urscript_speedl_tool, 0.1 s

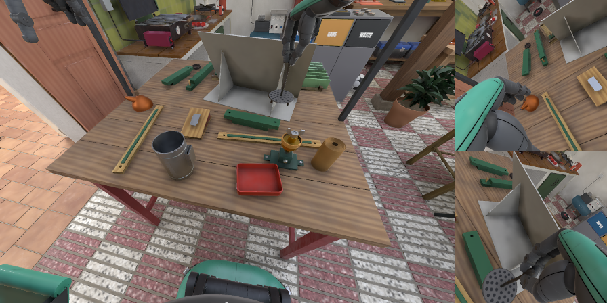R 158 152 433, -2 100 7, -26 -7 96, 1, tips 16 38 124, 24 54 125, 5 55 125, -10 43 56, -22 41 51. L -309 60 358, 0 100 0, -15 0 -99, 96, tips 15 12 123, 21 -106 124, 4 -106 125, -13 -107 122, -28 -104 102. Base. Head 9 40. Camera 425, -2 77 64, 100 3 0

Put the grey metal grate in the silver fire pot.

speedl(in_tool([0.228, 0.025, -0.028, -0.03, 0.04, -0.37]), a=5) # right
rq_move(255) # right
set_thumb([0.000, 0.000, 0.000]) # right
set_index([0.000, 0.000, 0.000]) # right
set_middle([0.000, 0.000, 0.000]) # right
set_ring([0.000, 0.000, 0.000]) # right
set_little([0.000, 0.000, 0.000]) # right
speedl(in_tool([0.000, 0.000, 0.000, 0.00, 0.00, 0.00]), a=5) # left
rq_move(0) # left
set_thumb([0.000, 0.000, 0.000]) # left
set_index([0.000, 0.000, 0.000]) # left
set_middle([0.000, 0.000, 0.000]) # left
set_ring([0.000, 0.000, 0.000]) # left
set_little([0.000, 0.000, 0.000]) # left
set_base([0.000, 0.000, 0.00])
set_head([0.00, 0.00])
